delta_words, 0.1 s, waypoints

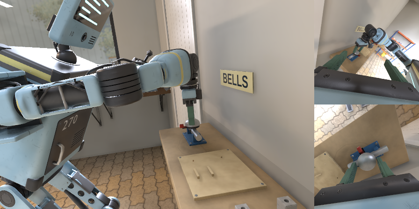R 103 234 693, 0 100 0, 18 0 98, 59. L -30 48 951, 40 19 -90, -83 -35 -44, 110. Base. Camera 315, -3 23 97, 99 13 0

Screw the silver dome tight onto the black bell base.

R down 2 ccw 27 L right 0 B500500500
